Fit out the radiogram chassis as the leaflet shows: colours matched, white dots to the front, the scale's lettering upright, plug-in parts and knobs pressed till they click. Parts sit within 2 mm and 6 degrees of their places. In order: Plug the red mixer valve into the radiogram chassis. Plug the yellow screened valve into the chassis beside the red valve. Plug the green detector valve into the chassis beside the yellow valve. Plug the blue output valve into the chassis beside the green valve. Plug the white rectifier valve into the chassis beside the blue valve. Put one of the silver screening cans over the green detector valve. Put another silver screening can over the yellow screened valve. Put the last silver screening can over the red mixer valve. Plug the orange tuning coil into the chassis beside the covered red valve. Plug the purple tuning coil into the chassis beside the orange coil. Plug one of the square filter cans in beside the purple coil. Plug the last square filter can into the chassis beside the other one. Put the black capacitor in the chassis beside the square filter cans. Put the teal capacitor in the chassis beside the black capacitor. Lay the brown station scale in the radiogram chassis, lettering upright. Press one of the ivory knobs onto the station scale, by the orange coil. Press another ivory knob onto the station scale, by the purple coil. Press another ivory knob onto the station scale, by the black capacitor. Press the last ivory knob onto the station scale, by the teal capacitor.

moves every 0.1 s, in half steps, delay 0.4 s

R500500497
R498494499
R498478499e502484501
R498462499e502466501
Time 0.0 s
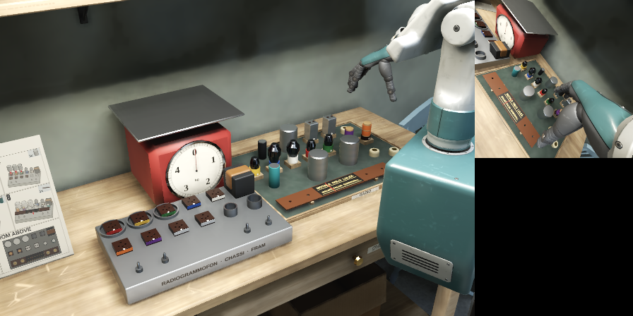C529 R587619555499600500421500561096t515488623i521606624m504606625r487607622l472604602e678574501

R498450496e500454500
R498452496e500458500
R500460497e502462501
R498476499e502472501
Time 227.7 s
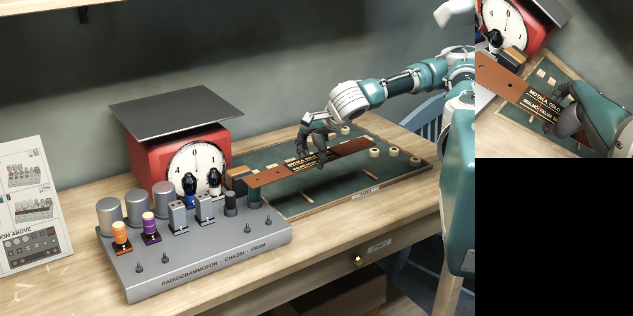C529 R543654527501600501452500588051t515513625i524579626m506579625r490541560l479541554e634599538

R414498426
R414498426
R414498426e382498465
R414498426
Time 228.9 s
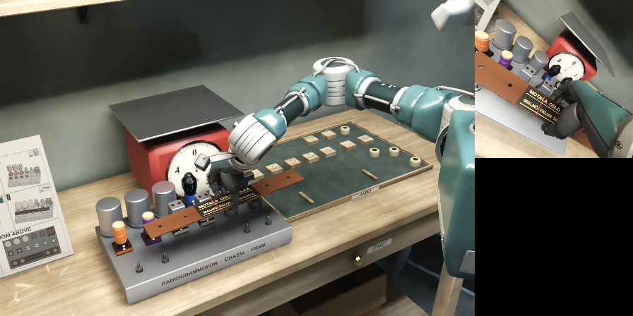C529 R489653483504600502452501588051t515513625i524579626m506579625r490541560l479541554e556601525

R502532497
hold
hold
hold
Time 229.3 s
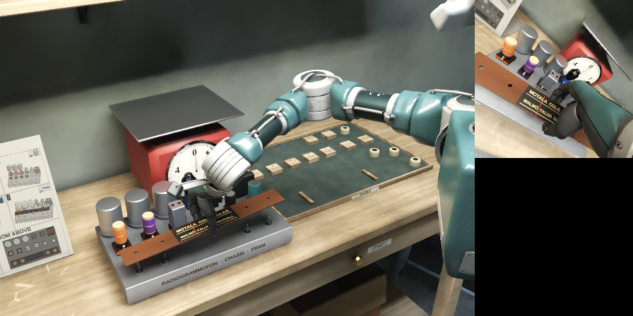C529 R479663475505600502453501588051t515513625i524579626m506579625r490541560l479541554e544604514

hold
R503498499
hold
R504498498
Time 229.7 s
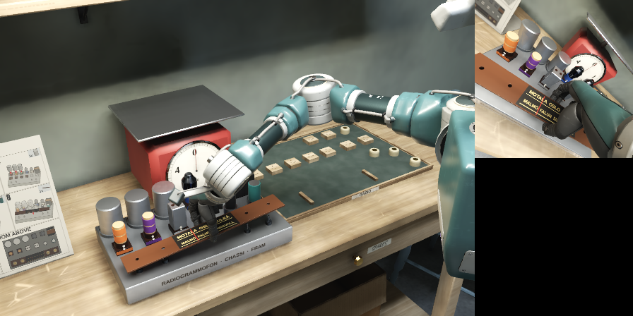C529 R479666475504600502452500588051t515513625i524579626m506579625r490541560l479541554e544607513

hold
hold
hold
hold
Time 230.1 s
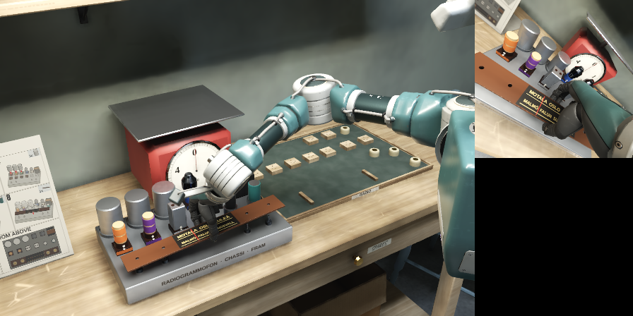C529 R479666475504600502452500588051t515513625i524579626m506579625r490541560l479541554e544607513

hold
hold
hold
hold
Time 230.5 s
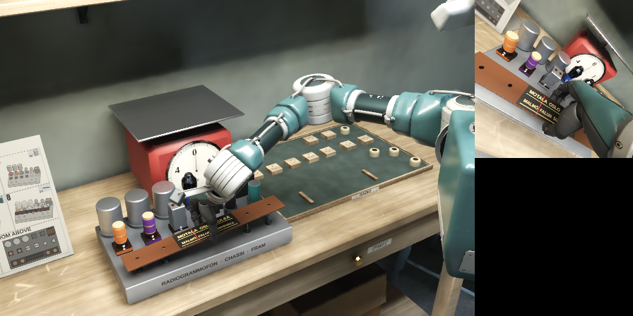C529 R479666475504600502452500588051t515513625i524579626m506579625r490541560l479541554e544607513

hold
hold
R503504499498500503500
R504508498496500507500
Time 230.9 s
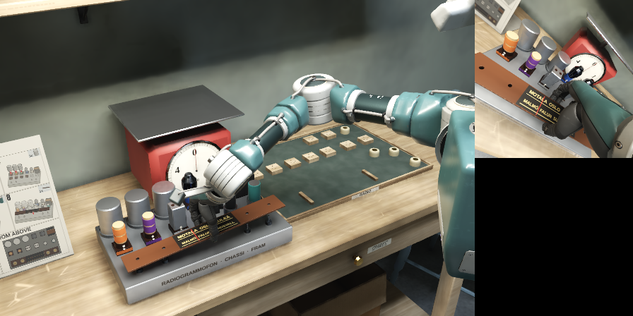C529 R479666475504600502452500588051t515513625i524579626m506579625r490541560l479541554e544607513

R504508498
R501504498
R501504498
R501506498
R502508497
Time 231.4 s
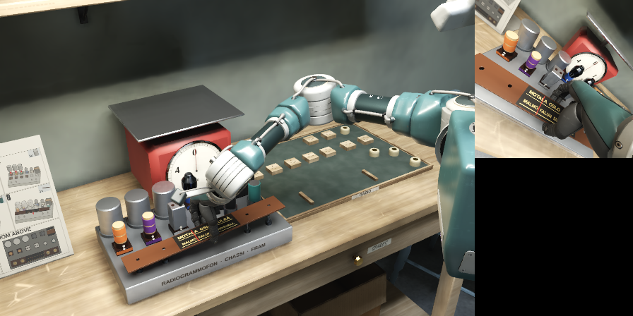C529 R479667475502600500452501588051t515513625i524579626m506579625r490541560l479541554e545608514

R501508498
R501506498
R501504498
hold
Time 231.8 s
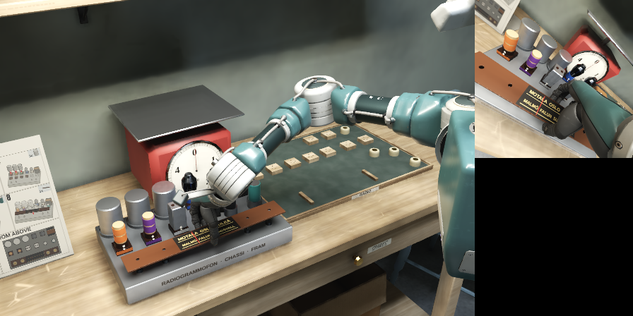C529 R479669475501600500452501588051t515513625i524579626m506579625r490541560l479541554e545608514

hold
R502498497
hold
hold
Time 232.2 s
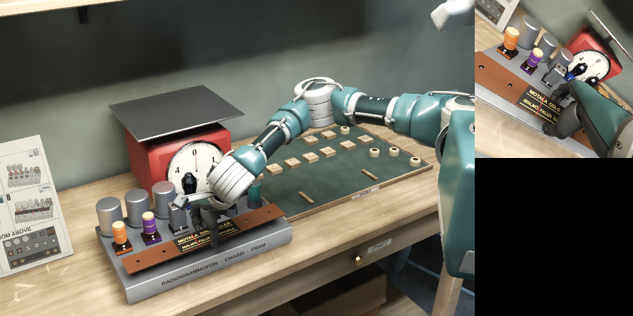C529 R479670475501600500452501588051t515513625i524579626m506579625r490541560l479541554e545609514

R501500498
R500500500501500503500
R500502500
R500502500499500502500
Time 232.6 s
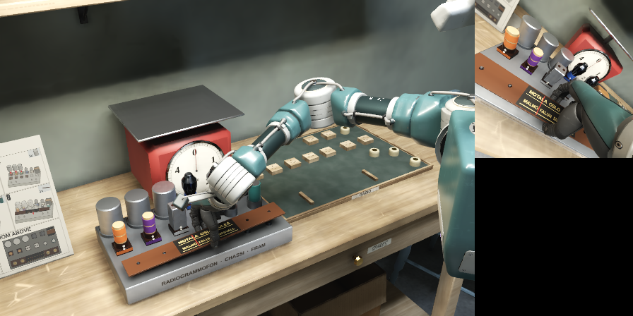C529 R479670475501600500452501588051t515513625i524579626m506579625r490541560l479541554e545609514

R500502500
R501500498499500502500
R502500497e500498500
R503500495e498494499
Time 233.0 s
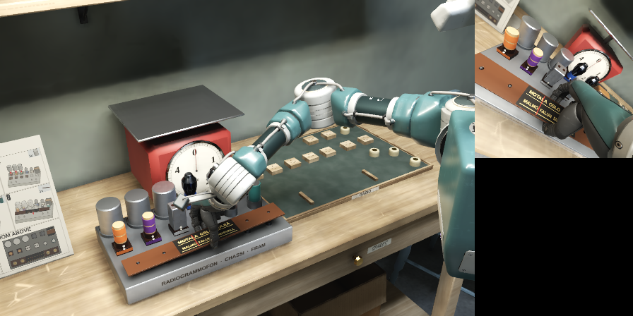C529 R479671475500600500452500588051t515513625i524579626m506579625r490541560l479541554e545610514

hold
R503500495
hold
R503500495
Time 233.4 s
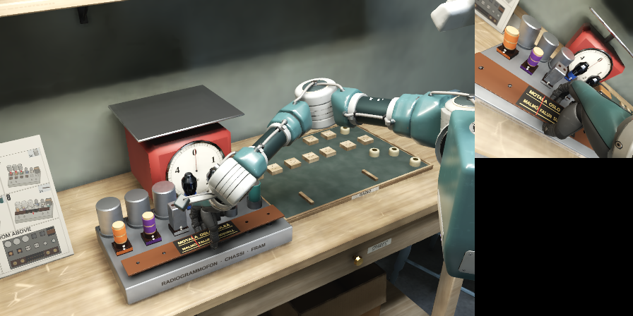C529 R479672475499600499452500588051t515513625i524579626m506579625r490541560l479541554e546610515

hold
R503500495
R502500497
R500500500
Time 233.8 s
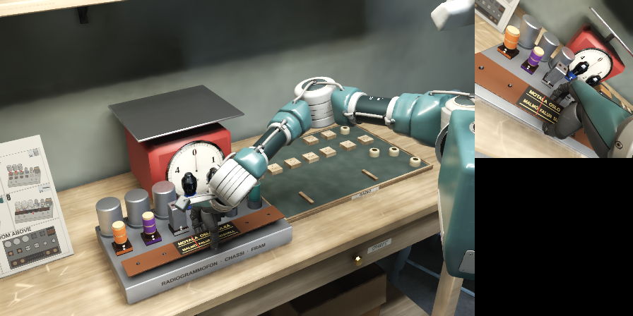C529 R479672475499600499452500588051t515513625i524579626m506579625r490541560l479541554e546609515

R500502500
R502502501
hold
hold
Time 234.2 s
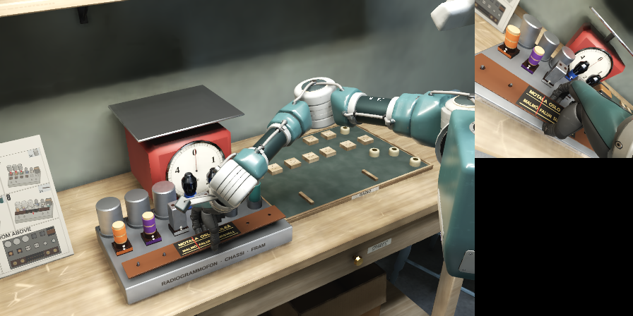C529 R479672474499600499452500588051t515513625i524579626m506579625r490541560l479541554e545610514

hold
R502504497
R502508497
R502510497
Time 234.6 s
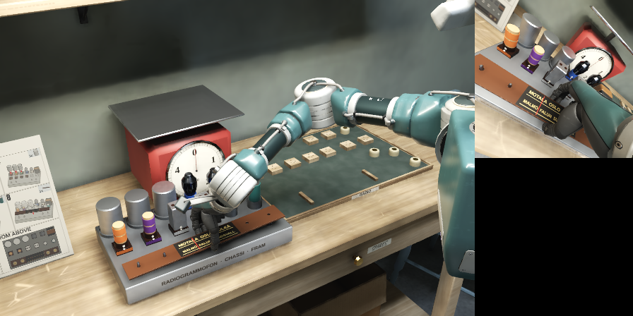C529 R479673475499600499452500588051t515513625i524579626m506579625r490541560l479541554e546610515

R501508498t499505500i500498500m500498500
R501506498t500502500i500499500m500499500
Rt500499500i500501500m500501500
R502500497i500501500m500501500
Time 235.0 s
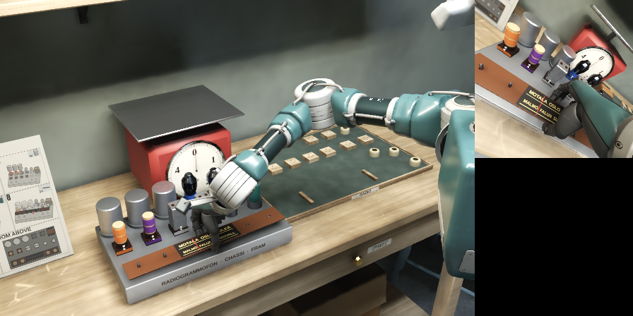C529 R479674475499600499452500588051t515513625i524579626m506579625r490541560l479541554e546610514

Rt500498500i500502500m500502500
Rt500497500i500503500m500503500
Rt500495500i500506500m500506500r500500501l500500501
Rt501497500r500499503l500500502
Rm500503500r500499505l500500503
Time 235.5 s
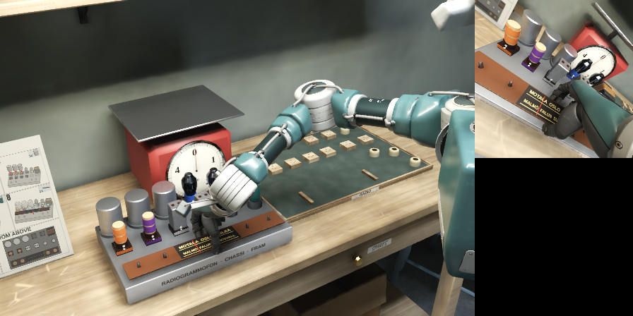C529 R479675475499600499452500588054t514512625i524580626m506580625r490541560l479541554e546611514

Rl500500502
R501494498l500500502
R501468498r500500502
R501436498
R501406498l500499501e500452507
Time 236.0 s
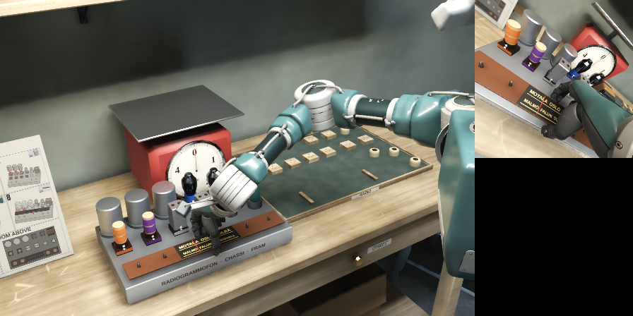C529 R479675475499600499452500588063t515508625i524586626m506586625r490540563l478541556e546611514

R503396502t500502500i500499500m500497500l501498502e506444513
R522408525t500504500i500493500m500495500
R546436548500498500500i500491500m500495500
R565472571t500504500i500496500m500495500
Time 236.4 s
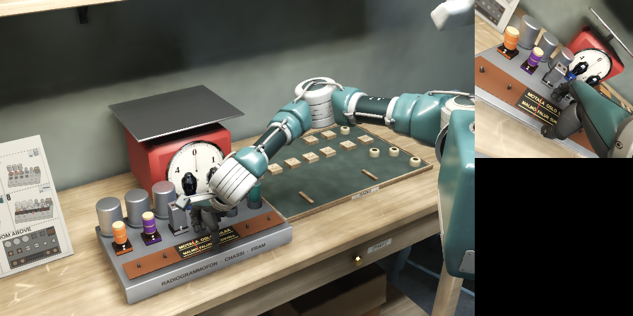C529 R479669475499600499452500588063t515508625i524586626m506586625r490540566l478541558e546609515

R574498579500498500500t500504500i500497500m500496500
R577514583501496498500t500504500e598502563
R576514580t500499500m500499500e605502558
R576514580501496498500t500504499i500497499m500497499r500500499l500500499e611498552
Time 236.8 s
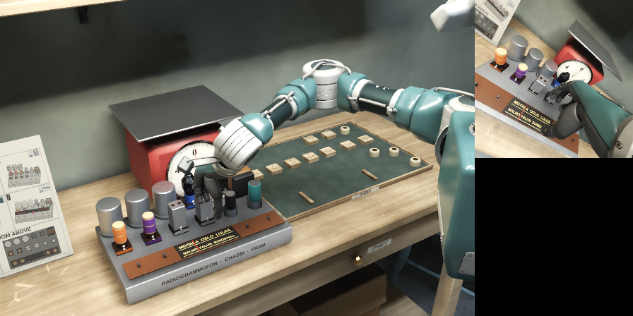C529 R483651480499600499452500588055t515511625i524580626m506581625r490540566l479539560e551600521

R578516581t500502500i500500499m500499500r499500500l500501500
R577512583500496500500r499500500
R577514583m500501500r500500501
R575514582500496500500r501500500
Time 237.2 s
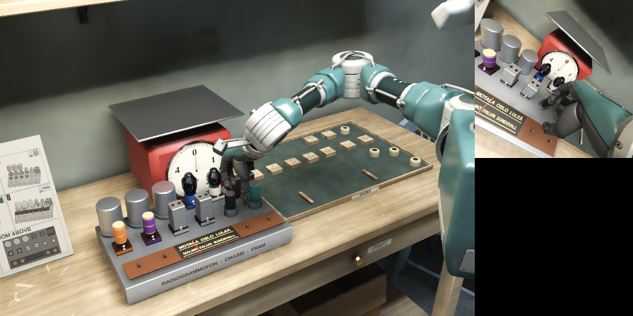C529 R498652497499600499450500586048t515514625i524578626m506578625r490540566l479539560e571600534

R575514582l500499500
R575512582501496498500
R577512583
R577512583
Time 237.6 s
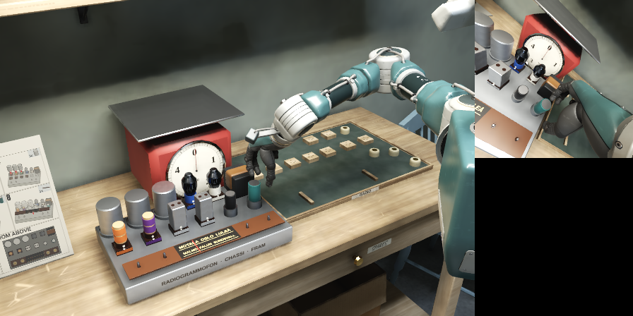C529 R514656514499600499448500585046t515516625i524577625m506577625r490540566l479540560e595600541

R577514583502498501500
R575514582502496501500
R578514581501496498500
R580512580501496498500e587494463
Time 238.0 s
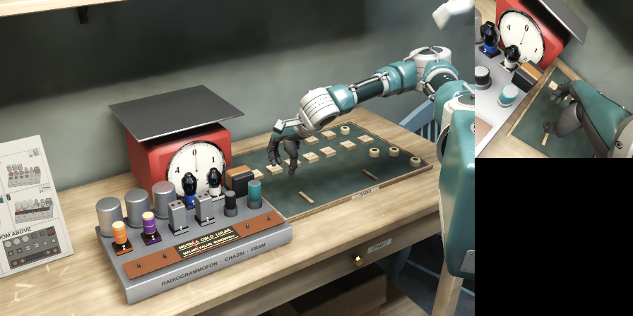C529 R529659532500600499446501584046t515516625i524577625m506577625r491540566l478539560e620601541

R582512577e582498460
R585514572500496500500e577498457
R589514569
R591514566500498500500
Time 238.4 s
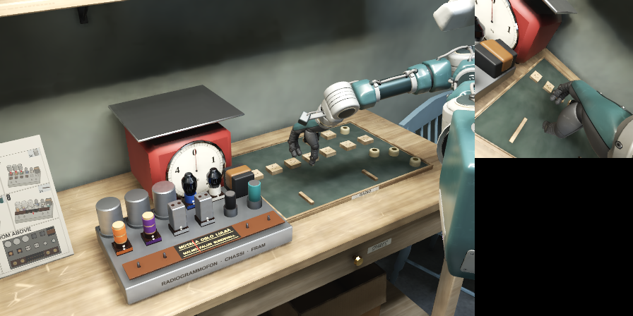C529 R545662549500600499444500583046t515516625i524577625m506577625r491540566l478539560e641598535

R593514562502498501500
R593514562502496501500
R593514562e536492468
R593514562501498498500
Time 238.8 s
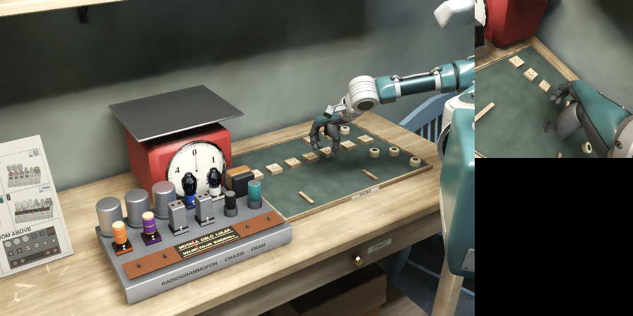C529 R562665564500600499441501581046t515516625i524577625m506577625r491540566l478539560e656598527

R593514562501498498500
R593514562501496498500e512498488
R588516559e511510490
R567520544
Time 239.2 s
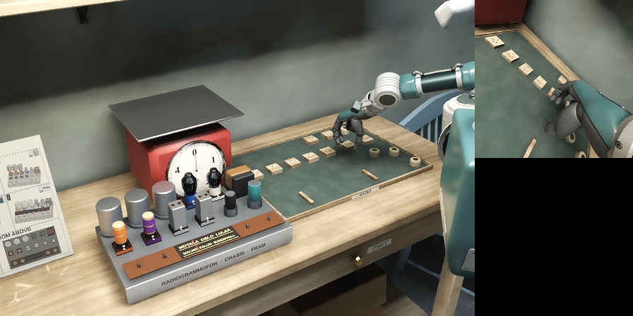C529 R581668578499600500440500580046t515516625i524577625m506577625r491540566l478539560e666595519

R542522527
R517516510501498498500
hold
hold
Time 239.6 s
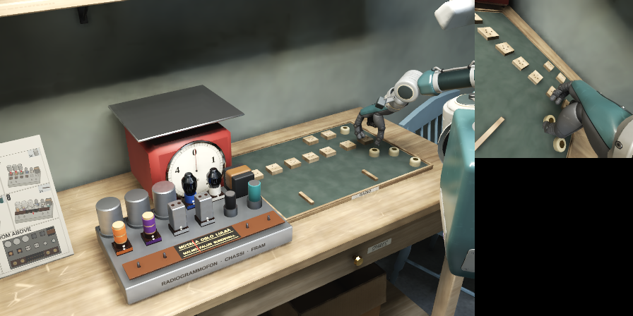C529 R600671591500600500438500578046t515516625i524577625m506577625r491540566l478539560e669594515

hold
hold
hold
R495498497
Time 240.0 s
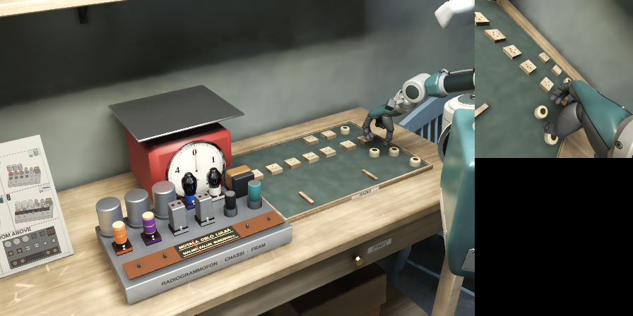C529 R606675595500600500437500578046t515516625i524577625m506577625r491540566l478539560e669596515

hold
R495500497
hold
hold
R499498497
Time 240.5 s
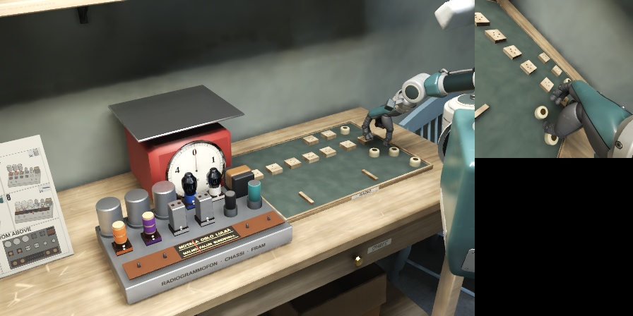C529 R605674594500600500437500578046t515516625i524577625m506577625r491540566l478539560e669596515

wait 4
R493516496
R491532495
R491536495
R496532495t500503500i500498501m500498501
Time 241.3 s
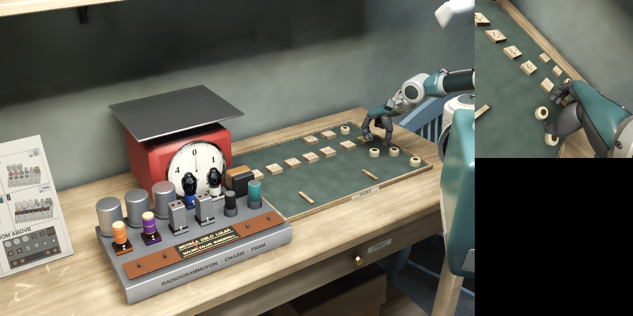C529 R605674594500600500437500578046t515516625i524577625m506577625r491540566l478539560e669596516

R498526496t500505500i500496501m500496501
R499520497t500505500i500496500m500495500
R499510497t499505500i500494500m500494500
Rt499505500i500494500m500494500
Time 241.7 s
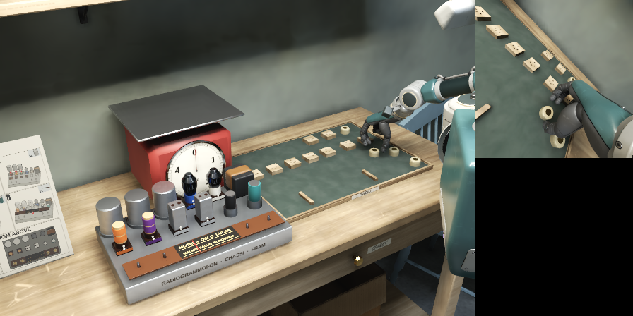C529 R604680594500600500437500578046t515516625i524577625m506577625r491540566l478539560e668596517

R498500496t500505500i500495500m500495500
Rt500505500i500494500m500494500
Rt500505500i500494500m500494500
Rt500500499i500497500m500499500
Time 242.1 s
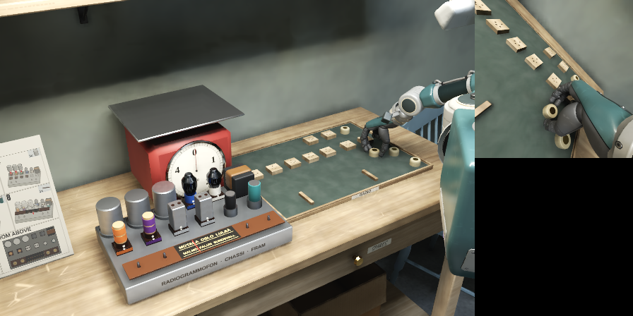C529 R604684594500600500437500578034t515522625i524572626m506571626r491540566l478539560e666597518

Rt501507498i499498499m500498498
Rt501512497i499497499m500496498r500500497l501501498
Rt501516496i499495498m500494497
Rt501514497i499494498r500500497l501501497
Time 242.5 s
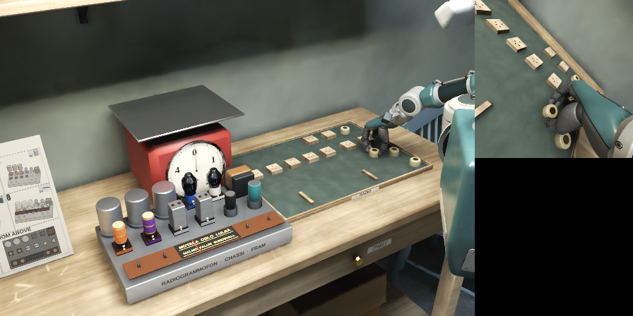C529 R604684594500600500437500578026t515525625i524566626m506566626r491540566l478539560e666597519

R498494496i499493498m500493498r500500497
R498476496l500500498
R495458492r500500497l500500498
R474450469e513488487
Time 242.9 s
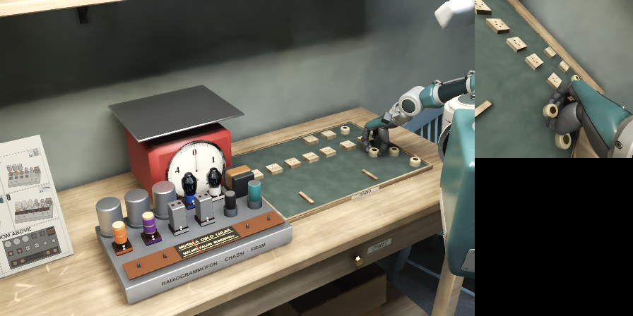C529 R604684594500600500437500578024t515527624i524566625m506566625r491540564l479540558e666597519

R451456438500502500500r499500497l500501498e513486487
R431466417499502502500
R425474411499502502500r500501497l500501498
R423480410
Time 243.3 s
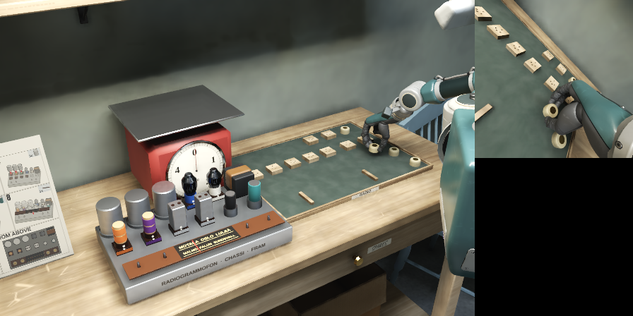C529 R604679593500600500437500578024t515527624i524566625m506566625r491540561l479540555e667596517

R425480411500502500500l500501498
R426480409500504500500t500513497r499501499e491520511
R424480408
R424480408497502501500
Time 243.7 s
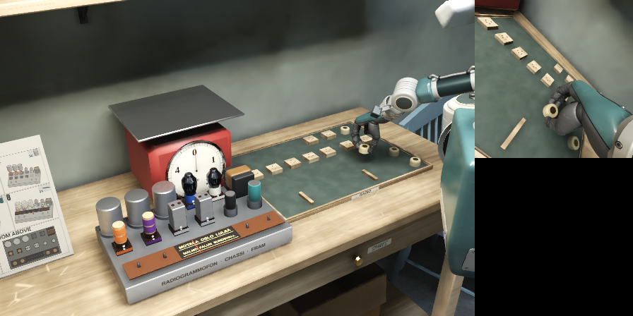C529 R591672577500600500439500579024t515527624i524566625m506566625r490540558l478541553e670593515

R426480409497502501500r500502499
R425480411
R425480411500504500500
R422480416
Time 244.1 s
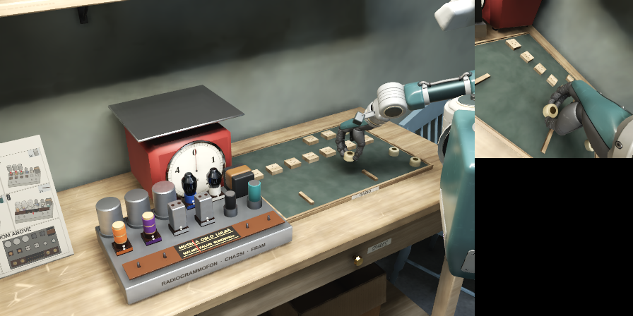C529 R576668559500600501440499580024t515526624i524566625m506566625r490541556l478542551e668597517

R416480422500504500500
R411482426
R407482429498502499500
R408482431
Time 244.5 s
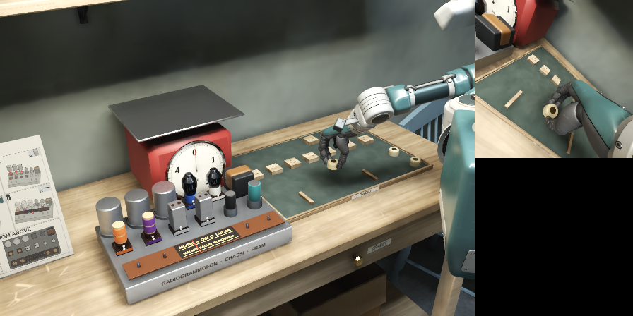C529 R561664542500600500442500582024t515526624i524566625m506566625r490543556l478542551e659598525

R408480431500502500500
R408480431500504500500
R409480430
R410480432500502500500
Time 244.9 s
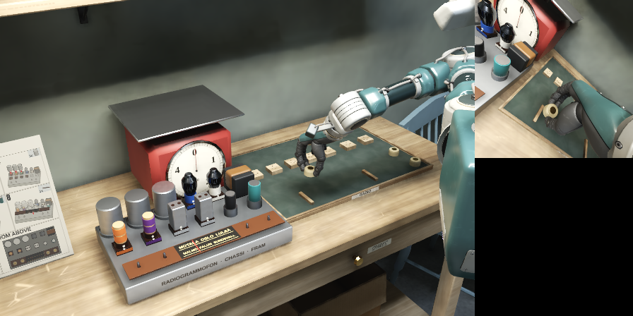C529 R542660527500600500444500583024t515526624i524566625m506566625r490543556l478542551e636600537

R411480431502502501500
R410480432
R409480430500502500500
R408480431499504502500
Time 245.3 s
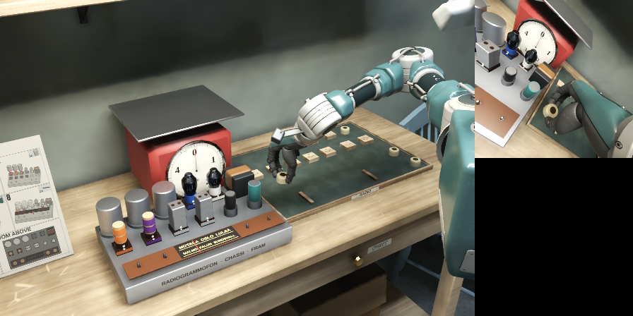C529 R523657513501600500445501584024t515526624i524566625m506566625r490543556l478542551e607601542

R408480431
R410480432502504501500
R411478431
R409478430
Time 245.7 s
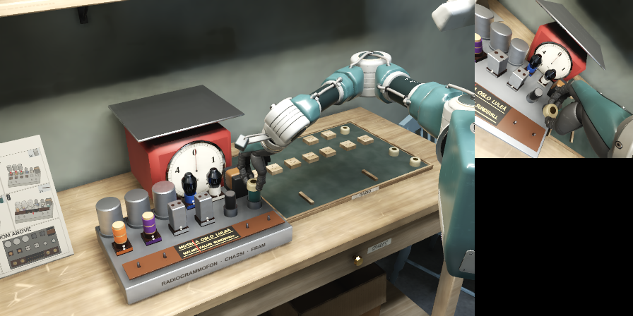C529 R504653500501600500447501585024t515526624i524566625m506566625r490543556l478542551e580601538

R410480432499502502500
R410480432501504503500
R410480432
R408478431501502503500
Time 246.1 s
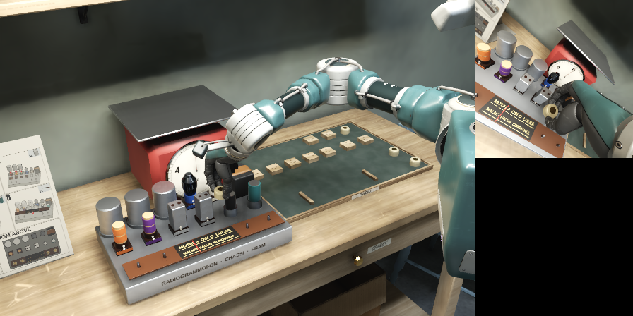C529 R485649486501600500449500586024t515526624i524566625m506566625r490543556l478542551e558601526

R408478431501502503500
R408478431501504503500
R412484434
R426510444
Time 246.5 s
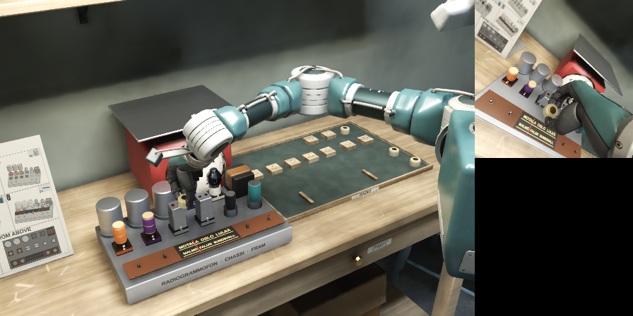C529 R467645473501600500450500587024t515526624i524566625m506566625r490543556l478542551e541600510

R446542458
R471578478
R491596492e490508473
R502590501
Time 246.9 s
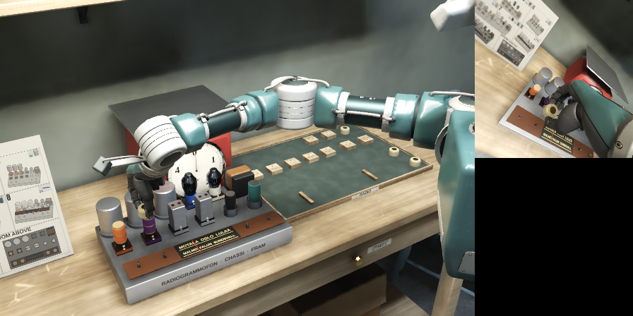C529 R448641459501600500452501588024t515526624i524566625m506566625r490543556l478542551e529598489

R503562502
R505538499500500500500
hold
R501500498
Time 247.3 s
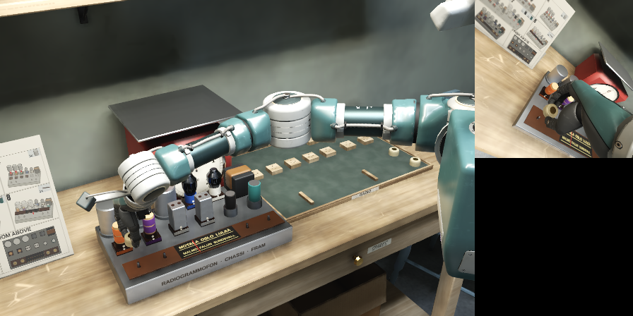C529 R442657455500600500452500588024t515526624i524566625m506566625r490543556l478542551e525603478

hold
hold
hold
hold
hold
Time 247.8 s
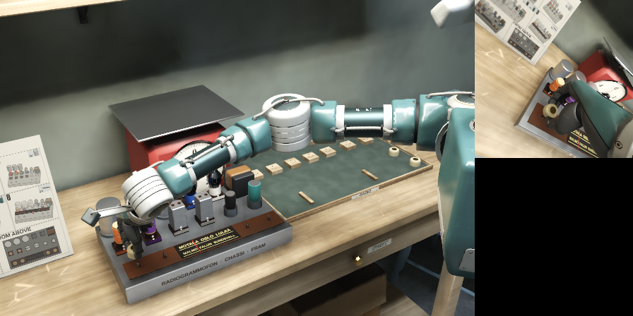C529 R442664455500600500452500588024t515526624i524566625m506566625r490543556l478542551e525604478

hold
R505508496499500497500
R507516492498500496500
R508522491496500495500
R507520492
R505520496
R504516498
R503510499
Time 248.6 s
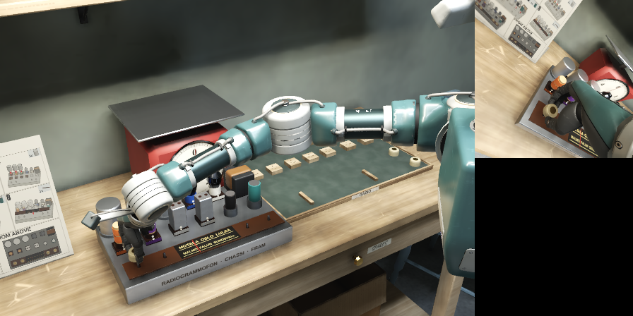C529 R443666455502600499452502588024t515526624i524566625m506566625r490543556l478542551e525606477

hold
hold
hold
hold
